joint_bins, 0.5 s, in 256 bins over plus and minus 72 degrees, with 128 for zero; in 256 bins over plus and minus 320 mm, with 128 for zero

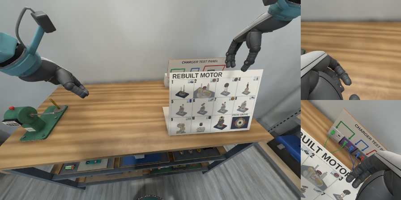R joints 149 51 -115 94 105 -86 37, 501 -295 325, -24 -3 -97, 97 1 -24, 47, tips 15 16 124, 21 78 126, 4 77 125. L joints 106 63 -62 130 95 -96 115, 412 197 263, -6 -58 -81, -75 -51 42, 11, tips 17 -28 106, 18 -66 107, 6 -43 75. Torso joints 261. Base. Head 0 43. Camera 169 0 471, 73 0 -68, 0 -100 0

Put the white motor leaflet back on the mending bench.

done
